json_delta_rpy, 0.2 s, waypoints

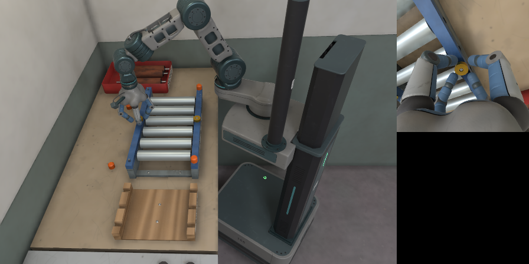R 450 343 102, 0 0 -100, 79 -61 0, 37, tips 0 -28 157, 28 0 158, 0 28 157, -29 0 157. Base. Camera -334 914 933, 45 -54 -71, -80 -60 -5

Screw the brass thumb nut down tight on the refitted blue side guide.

{"arm": {"position": {"x": 0.1, "y": 0.2, "z": 0.8}, "rotation": {"roll": 0.0, "pitch": 0.0, "yaw": 27.0}, "thumb": {"thumb_x": 0.0, "thumb_y": 0.1, "thumb_z": -0.7}, "index": {"index_x": -0.1, "index_y": 0.0, "index_z": 0.0}, "middle": {"middle_x": 0.0, "middle_y": -0.9, "middle_z": 0.0}, "ring": {"ring_x": -0.3, "ring_y": 0.0, "ring_z": -0.2}}, "base": {"forward": 0.3, "left": 0.0, "turn_left": 0.0}}
